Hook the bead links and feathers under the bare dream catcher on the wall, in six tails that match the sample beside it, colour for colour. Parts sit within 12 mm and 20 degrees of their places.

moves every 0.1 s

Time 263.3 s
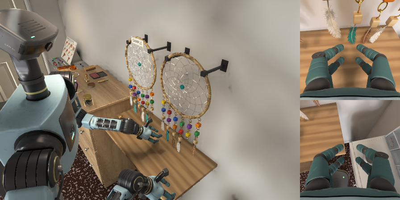C532 R517680356558577529544500410029t519478631i519523631m481522631r481478631e444649277 L506693453567565536549497413029t519523631i519478631m481478631r481522631e395659452

L445505557490498517500e465475543
L446505558490497517500e467471542
L446505558490497518500
L446505558490497518500
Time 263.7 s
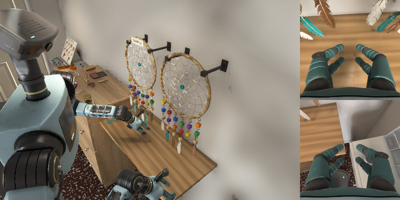C532 R517680356558577529544500410029t519478631i519523631m481522631r481478631e444649277 L488695471553580529552497415029t519523631i519478631m481478631r481522631e383650466

L446505558489497518500
L446505558489497518500e476462530
L446504559490497517500e480462527
L446505559490497517500
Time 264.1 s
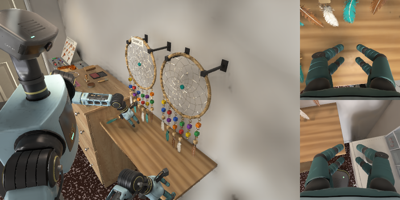C532 R517680356558577528544500410029t519478631i519523631m481522631r481478631e444649277 L472697487538590521554496416029t519523631i519478631m481478631r481522631e374638476

L447505559490497517500
L447505559490497518500
L447505558491497518500
L449506556491497517500
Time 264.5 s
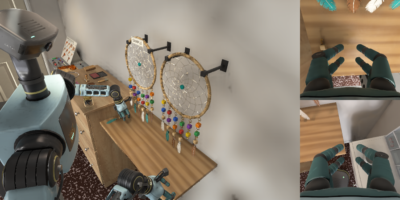C532 R517680356558577528544500410029t519478631i519523631m481522631r481478631e444649277 L452700508517598509557498418029t519523631i519478631m481478631r481522631e371630481

L455507549492497515500
L464508540494498512500
L475507527496498509500
L485505515
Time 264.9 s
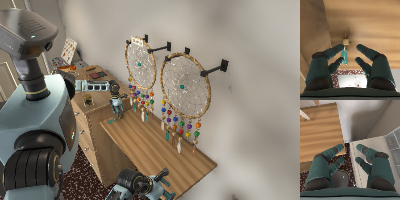C532 R517680356558577528544500410029t519478631i519523631m481522631r481478631e444649277 L440702521504600501559499419029t519523631i519478631m481478631r481522631e373627484

L493502506
hold
hold
hold
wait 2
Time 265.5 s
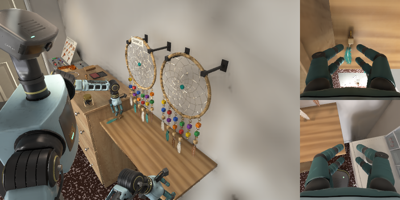C532 R517680356558577528544500410029t519478631i519523631m481522631r481478631e444649277 L437703524500600500560500420029t519523631i519478631m481478631r481522631e374627485

hold
L500499498
hold
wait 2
L499506498
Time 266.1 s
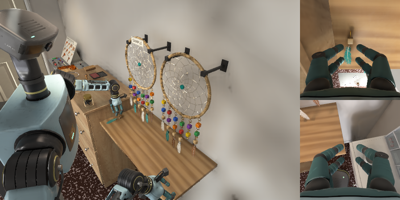C532 R517680356558577528544500410029t519478631i519523631m481522631r481478631e444649277 L437703523500600500560500420029t519523631i519478631m481478631r481522631e374627485

L499514497500499500500
L499521497e506505500
L500523497
L500522498
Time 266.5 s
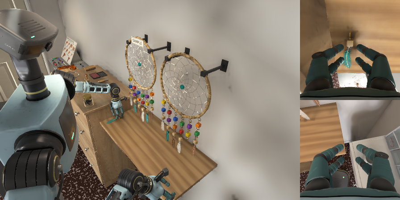C532 R517680356558577528544500410029t519478631i519523631m481522631r481478631e444649277 L437709523500600500561500421029t519523631i519478631m481478631r481522631e376628485

L499519498
L499515499
L499511499
hold
